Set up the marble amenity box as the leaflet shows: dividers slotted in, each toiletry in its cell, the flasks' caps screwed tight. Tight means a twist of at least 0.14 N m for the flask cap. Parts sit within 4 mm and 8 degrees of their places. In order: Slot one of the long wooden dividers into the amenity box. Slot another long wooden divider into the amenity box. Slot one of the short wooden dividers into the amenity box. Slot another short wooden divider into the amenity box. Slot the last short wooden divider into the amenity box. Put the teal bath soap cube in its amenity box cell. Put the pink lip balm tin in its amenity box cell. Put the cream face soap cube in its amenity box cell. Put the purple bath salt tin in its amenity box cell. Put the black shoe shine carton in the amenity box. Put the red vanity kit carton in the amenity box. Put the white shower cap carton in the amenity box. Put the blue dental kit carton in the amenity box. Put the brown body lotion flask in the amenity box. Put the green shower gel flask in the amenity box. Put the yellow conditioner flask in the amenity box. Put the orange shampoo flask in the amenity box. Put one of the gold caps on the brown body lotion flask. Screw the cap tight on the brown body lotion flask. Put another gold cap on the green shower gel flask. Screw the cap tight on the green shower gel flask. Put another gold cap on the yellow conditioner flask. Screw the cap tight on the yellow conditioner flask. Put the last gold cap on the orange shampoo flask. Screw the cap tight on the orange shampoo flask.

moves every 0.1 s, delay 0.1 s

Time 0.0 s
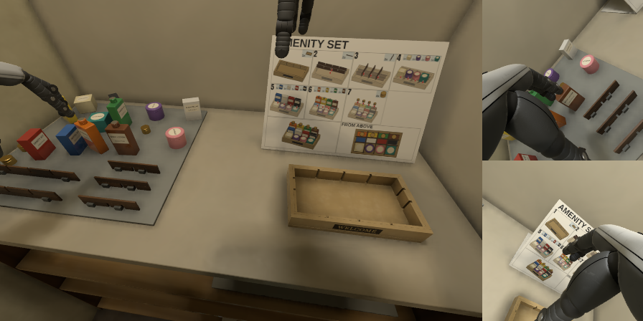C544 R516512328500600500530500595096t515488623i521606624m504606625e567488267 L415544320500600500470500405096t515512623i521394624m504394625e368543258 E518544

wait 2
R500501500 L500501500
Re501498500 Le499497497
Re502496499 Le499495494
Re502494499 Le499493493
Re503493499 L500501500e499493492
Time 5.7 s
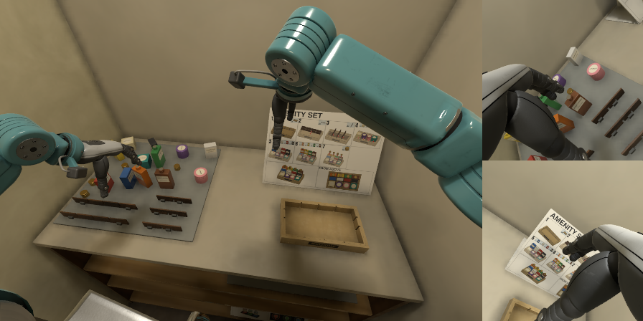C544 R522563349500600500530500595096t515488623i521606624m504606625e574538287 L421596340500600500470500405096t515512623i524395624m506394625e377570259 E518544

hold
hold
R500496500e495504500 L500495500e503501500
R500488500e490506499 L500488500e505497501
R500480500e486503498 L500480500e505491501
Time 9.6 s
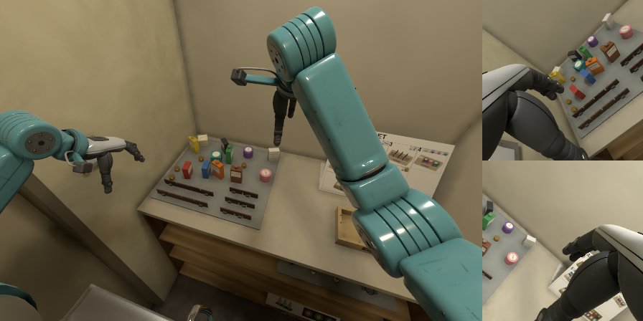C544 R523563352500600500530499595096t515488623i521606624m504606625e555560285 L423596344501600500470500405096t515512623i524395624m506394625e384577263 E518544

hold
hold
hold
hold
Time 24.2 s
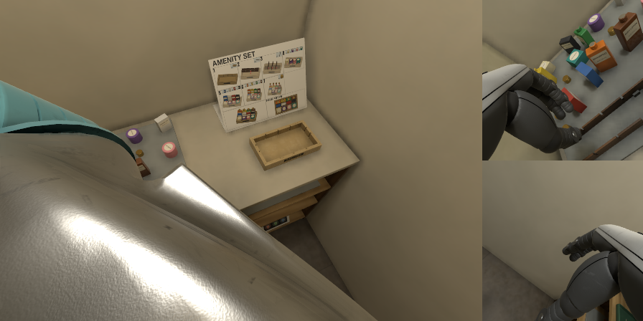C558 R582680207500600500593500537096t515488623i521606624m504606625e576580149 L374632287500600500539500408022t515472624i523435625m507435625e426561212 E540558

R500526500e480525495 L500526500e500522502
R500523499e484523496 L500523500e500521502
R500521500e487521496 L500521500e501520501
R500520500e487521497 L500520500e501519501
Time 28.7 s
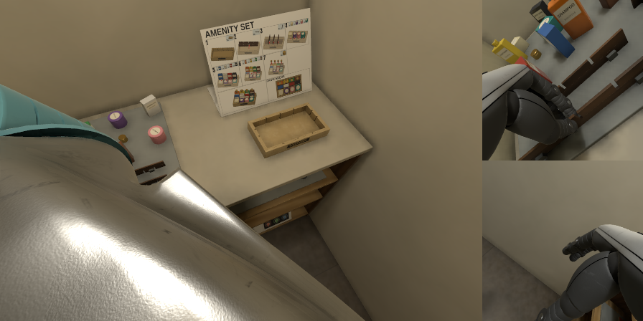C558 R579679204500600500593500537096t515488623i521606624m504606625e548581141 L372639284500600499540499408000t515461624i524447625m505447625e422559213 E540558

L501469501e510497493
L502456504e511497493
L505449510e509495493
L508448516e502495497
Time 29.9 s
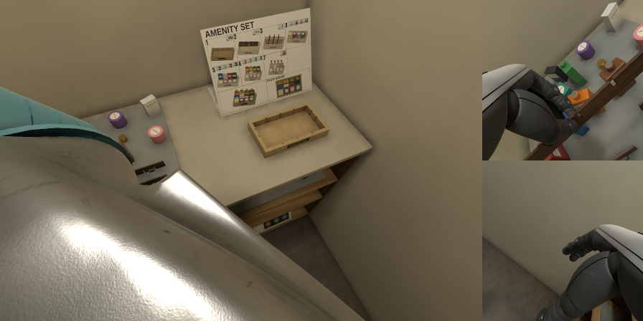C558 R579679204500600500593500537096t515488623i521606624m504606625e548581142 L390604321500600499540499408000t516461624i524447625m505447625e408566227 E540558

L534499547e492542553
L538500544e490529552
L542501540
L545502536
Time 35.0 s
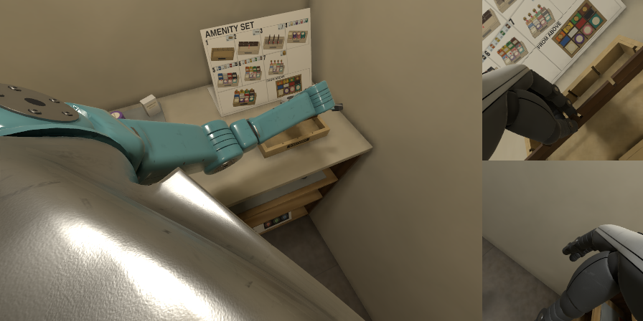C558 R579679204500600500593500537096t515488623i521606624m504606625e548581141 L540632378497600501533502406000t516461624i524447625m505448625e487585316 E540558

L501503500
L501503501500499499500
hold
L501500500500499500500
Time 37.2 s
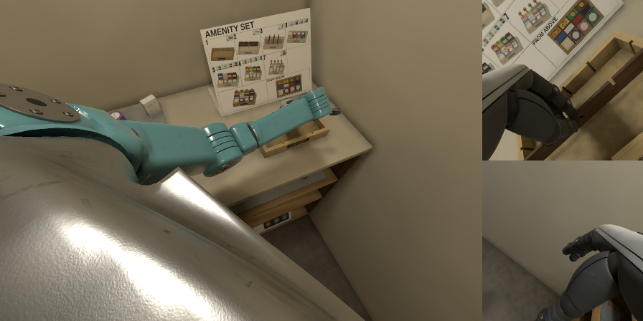C558 R579679204500600500593500537096t515488623i521606624m504606625e548581141 L540636378498600502534502406000t516461624i524446625m505448625e487586315 E540558

L500505500
L500505500
L500505500
L500505500
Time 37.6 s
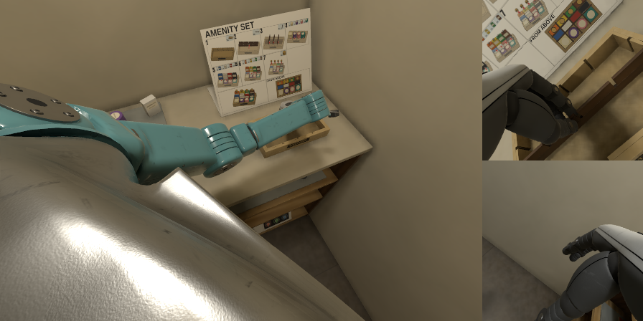C558 R579679204500600500593500537096t515488623i521606624m504606625e548581141 L540639378499600502534502406000t516461624i524446625m505448625e487586314 E540558

L500505500
hold
hold
Lt502489496i499506498m500506497
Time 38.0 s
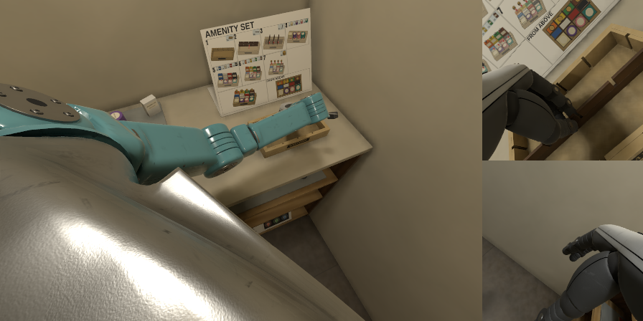C558 R579679204500600500593500537096t515488623i521606624m504606625e548581142 L540640378499600502534502406000t516461624i524446625m506447625e487586314 E540558

Lt501496499i500502499m500502499
L500500500t500501500i500499500m500499500
L500498500t500501500m500499500
L500492500t500502500i499498500m500498500
L498486499t500502500i500498500m500498500
L490481498t500505500i500494500m500493500
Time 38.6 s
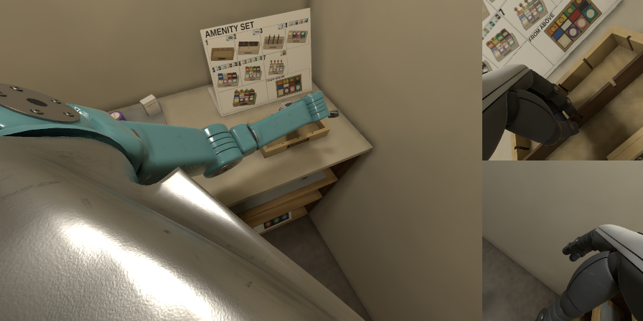C558 R579679204500600500593500537096t515488623i521606624m504606625e548581141 L540637378499600502534502406004t516464624i524444625m506445625e486586314 E540558

L478480496t500508500i500491500m500490500
L462485495
L449492492e451519497
L443496491m501498500e446517495
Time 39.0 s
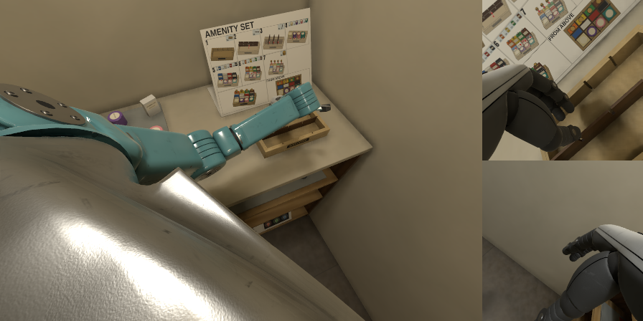C558 R579679204500600500593500537096t515488623i521606624m504606625e548581141 L526631375499600502534502406021t516471624i524435625m506435625e472593313 E540558

L442497490500499501500e446513492
L442497491t499500500
L442497491
L442497491499499500500
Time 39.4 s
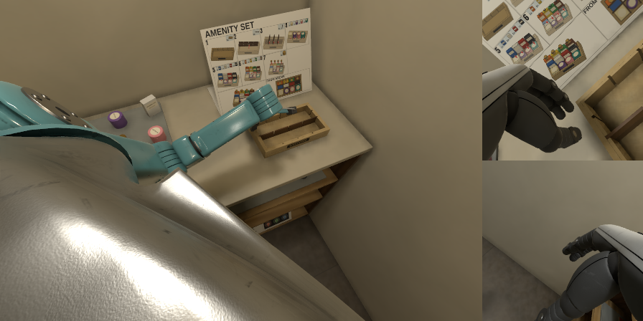C558 R579679204500600500593500537096t515488623i521606624m504606625e548581141 L502629371499600502534502406022t515472624i524435625m507434625e449597309 E540558

L442498490
L442497490
L442497490500499501500e447489483
L443496488
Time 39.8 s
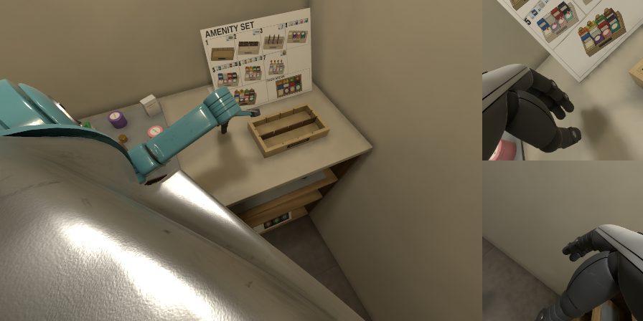C558 R579679204500600500593500537096t515488623i521606624m504606625e548581141 L477628367499600502535502406022t515472624i524435625m507434625e427595302 E540558

L444496486499499500500
L445495483499499500500
L445494480
L446493478500499501500
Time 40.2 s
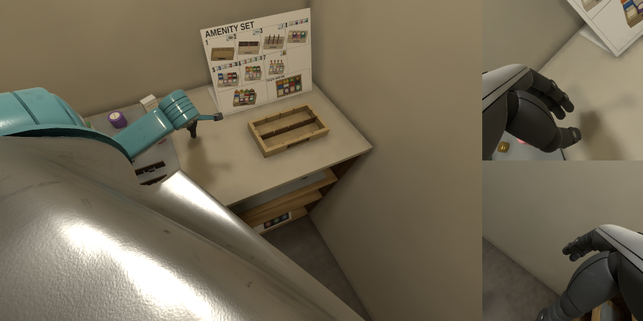C558 R579679204500600500593500537096t515488623i521606624m504606625e548581141 L454626360500600501536501407022t515472624i524435625m507434625e407587289 E540558

L447492476e464473457
L449492473500499500500e469470452
L450492471500499500500e476469448
L451491469e488475442
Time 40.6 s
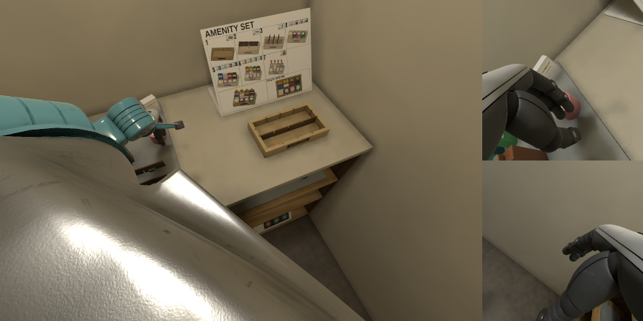C558 R579679204500600500593500537096t515488623i521606624m504606625e548581141 L433622349500600501537501407022t515472624i524435625m507434625e394575269 E540558

L453490467499499501500e503485436
L454489465e516491434
L455489464500499500500e517484438
L456489463500498500500e516477445
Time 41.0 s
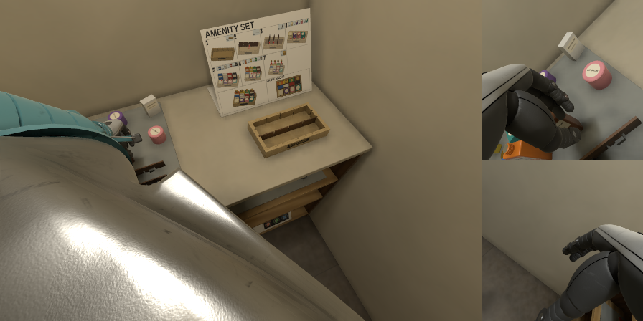C558 R579679204500600500593500537096t515488623i521606624m504606625e548581142 L414618334500600501538501408022t515472624i524435625m507434625e398568242 E540558

L456489463e521480451
L456489463e526484456
L456489463e525484463
L456488464500499500500e524488470
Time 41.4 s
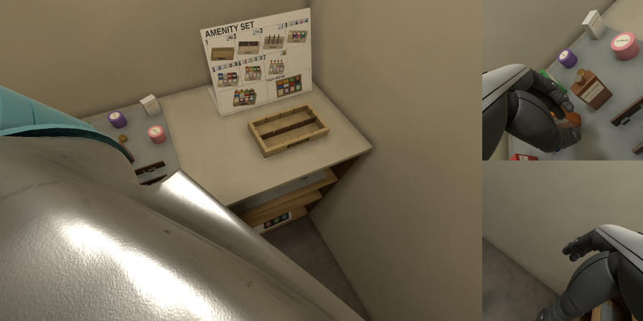C558 R579679204500600500593500537096t515488623i521606624m504606625e548581141 L395613319500600501539501408022t515472624i524435625m507434625e407560223 E540558

L456489464e523494478
L458489465e520497483
L462490468e515498488
L472493476e509500494
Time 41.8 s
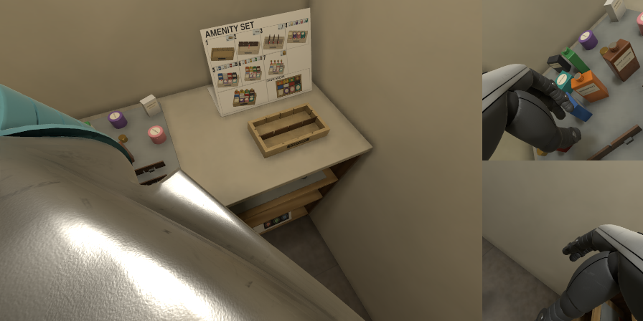C558 R579679204500600500593500537096t515488623i521606624m504606625e548581141 L378608304500600501540501408022t515472624i524435625m507434625e416558216 E540558

L482496485e504499497
L491498493
hold
hold
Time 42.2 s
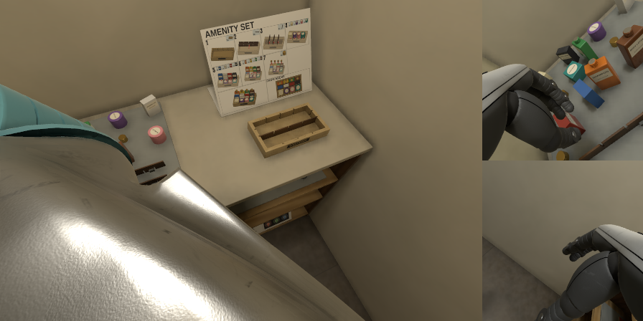C558 R579679204500600500593500537096t515488623i521606624m504606625e548581141 L373607300500600501540501408022t515472624i524435625m507434625e417557215 E540558

hold
R500502500e492503501 L501502501
R500508500e479509503 L500508501e501508501
R499516499e470517506 L500516500e501514502
R499523499e467523510 L500522500499500500500e502519502
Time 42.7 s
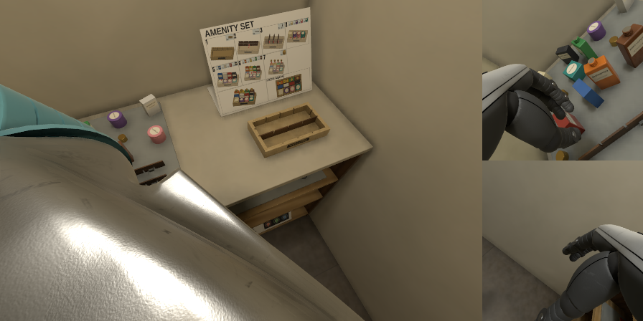C558 R579679204500600500593500537096t515488623i521606624m504606625e541583143 L373607300500600501540501408022t515472624i524435625m507434625e417558215 E540558

R500527499e467527515 L500527500e503522502
R500526500e473525515 L500526500e503521502
R500523500499500500500e480522512 L500523500e504519502
R500520500e484520510 L500520500e503517501
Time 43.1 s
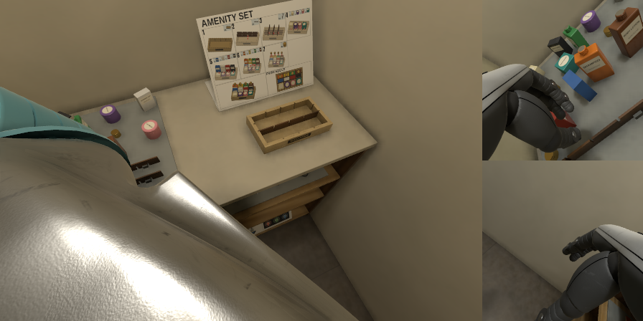C558 R577681202500600500593500537096t515488623i521606624m504606625e528584146 L372608298500600500540500408022t515472624i524435625m507434625e417558214 E540558

R500521500e483521512 L500521500e503517502
R500520500e483520512 L500520500e503517501
R500519500e483520513 L500520500e504517501
R500516500e483518512 L500517500e504515501
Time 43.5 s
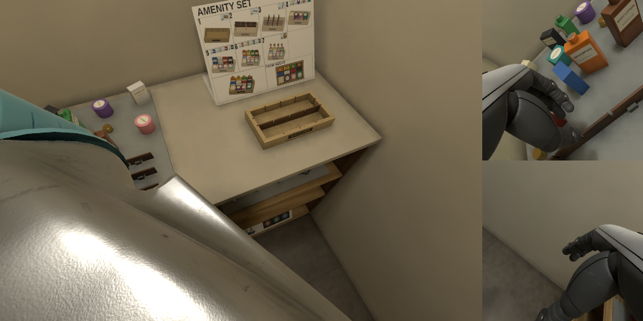C558 R576681200500600499593500537096t515488623i521606624m504606625e520584149 L370608296500600500540500408022t515472624i524435625m507434625e416556213 E540558

R501510501501500500500e484513511 L500510500e503510501
R501503501e489506508 Le501503500
Re495501504
hold
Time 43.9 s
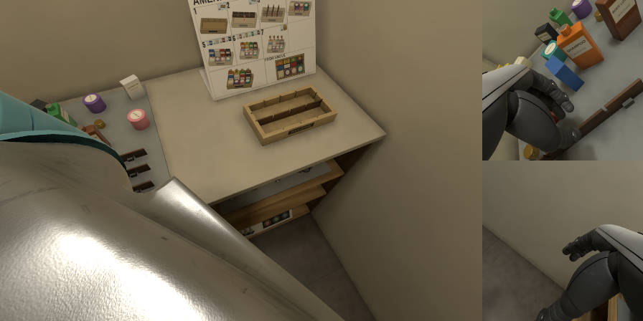C558 R575678199500600500593500537096t515488623i521606624m504606625e514582151 L369606295500600500540500408022t515472624i524435625m507434625e415553212 E540558

L500501500
L500501500
R500500500 L500502500t500497500i500503500m500504500
L500506500t500495500i500505500m500505500
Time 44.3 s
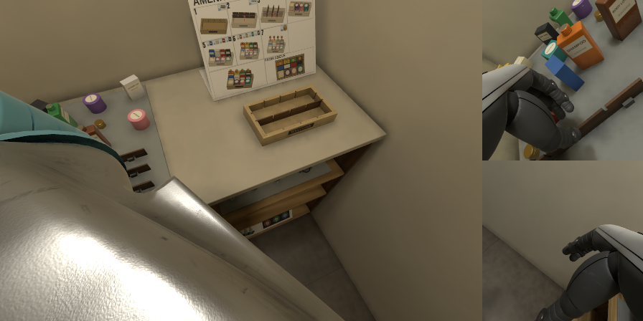C558 R575679199500600500593500537096t515488623i521606624m504606625e514582151 L369606295500600500540500408021t515471624i524436625m507435625e415553212 E540558

L500511501t500495500i500505500m500506500
L500516501t500495500i500505500m500506500e499503502
L499517501t500496500i500505500m500506500e497498501
L499515500t500496500i500505500m500506500e497496500
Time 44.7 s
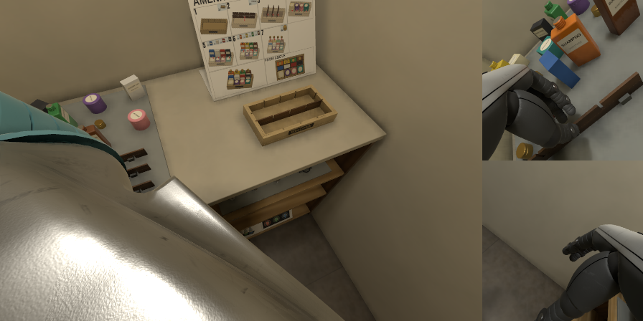C558 R575679199500600500593500537096t515488623i521606624m504606625e514582151 L369612295500600500540500408007t515465624i524442625m507443626e415555213 E540558

L500511500t500496500i500505500m500506500e498499501
Lt500495500i500505500
L500502500t500499500i500501500m500502499
L500501500t501492497i499503498m499504497
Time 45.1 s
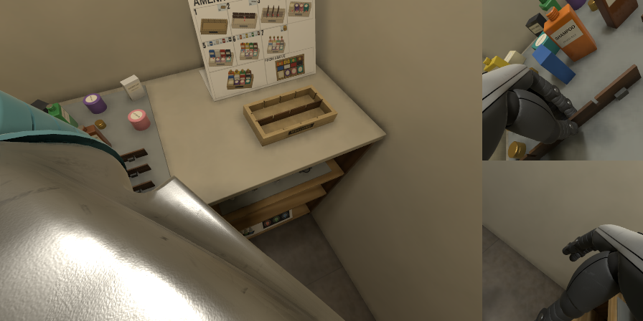C558 R575679199500600500593500537096t515488623i521606624m504606625e514582151 L369615295500600500540500408001t515463625i524446626m507447626e415554213 E540558

Lt502486494i498506497m499507495
Lt502483493i498507497m499509495
hold
Li498507497
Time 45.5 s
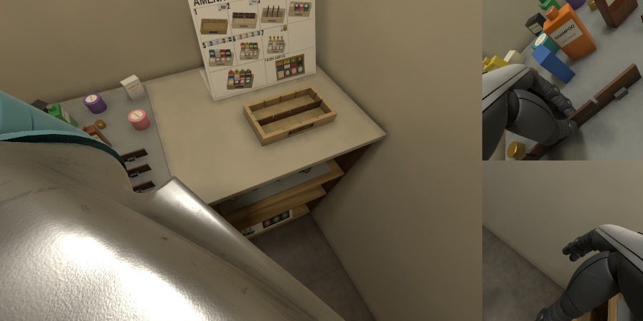C558 R575679199500600500593500537096t515488623i521606624m504606625e514582151 L369615295500600500540500408000t515461624i523447625m507447625e415554213 E540558

hold
Lt503485494
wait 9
R500499500 L500499500
R500494500e493496506 L500494500e500495499
R500486500e487490510 L500486500501500500500e499488498
R500479501e486484511 L500479499e498482497
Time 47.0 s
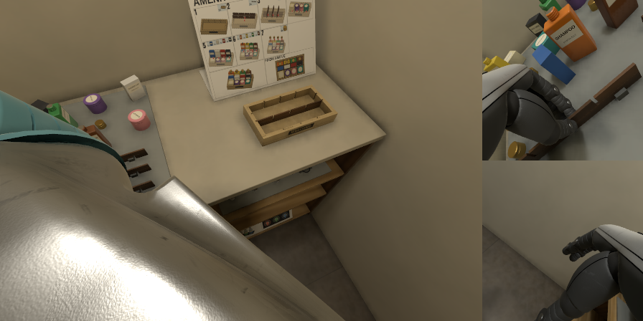C558 R575679199500600500593500537096t515488623i521606624m504606625e512582153 L369615296500600500540500408000t515461624i523447625m507447625e414554213 E540558

R500476500e488481509 L500477499e497480497
R500478500e490481509 L500477500e497481498
R500484500e491486509 L500483501e497486499
Re493494508 L500492501
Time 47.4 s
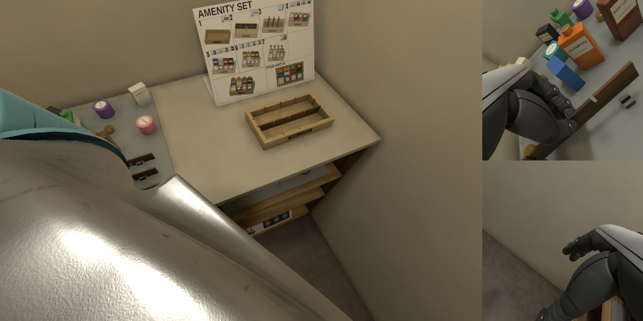C558 R577679202500600500593500537096t515488623i521606624m504606625e510584159 L371615298500600501540501408000t516461624i523447625m507447625e415556214 E540558

hold
hold
R500499499
hold
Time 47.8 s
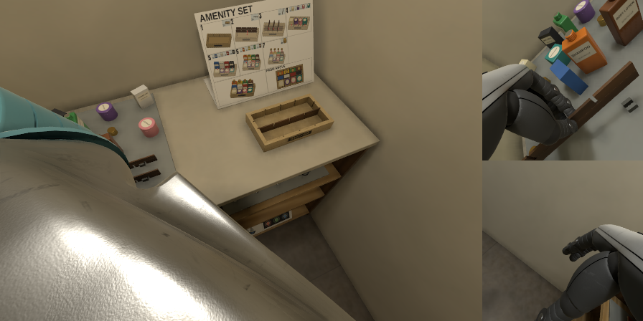C558 R577679202500600500593500537096t515488623i521606624m504606625e509585160 L371615298500600501540501408000t516461624i523447625m507447625e415556214 E540558

hold
L501493500
L502484501e500498500
L506471507e500500500
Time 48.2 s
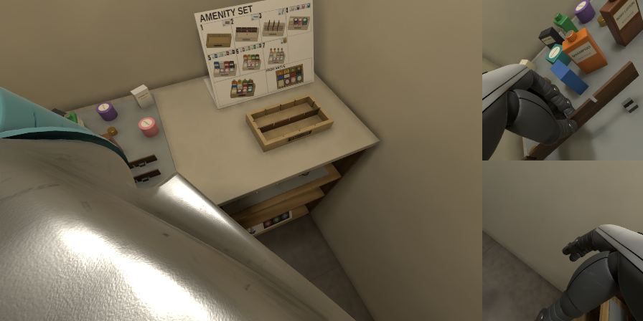C558 R577679201500600500593500537096t515488623i521606624m504606625e509584160 L371613298500600501540501408000t516461624i523447625m507447625e416555214 E540558

L512463515e495500504
L521465526e487499509
L529472534e480499515
L534483540e477509524
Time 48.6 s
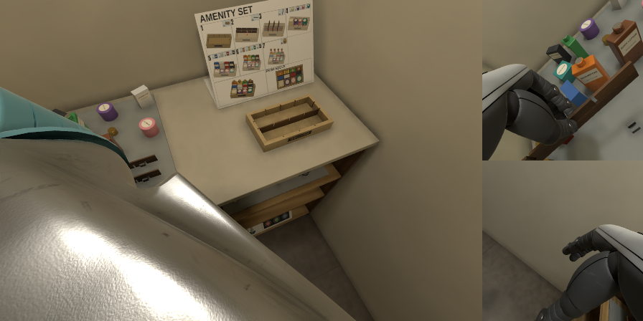C558 R577679202500600500593500537096t515488623i521606624m504606625e509585161 L378600306500600501540501408000t516461624i523447625m507447625e411556217 E540558

L536491543e480529535
L537496544e483539543
L537496544e480530549
L537497544
